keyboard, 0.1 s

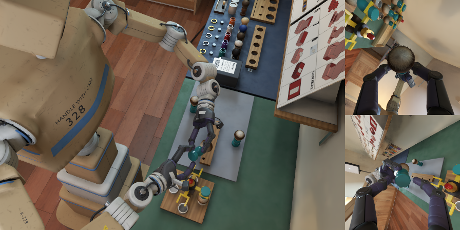R 82 854 394, 66 33 67, 7 86 -50, 46, tips 0 -32 146, 0 31 147. L 110 866 425, -18 10 -98, 60 -78 -19, 27, tips 0 20 146, 0 -23 146. Base. Camera 1151, 2 84 54, 100 -2 0

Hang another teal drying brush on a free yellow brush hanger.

R> x9 L> x15
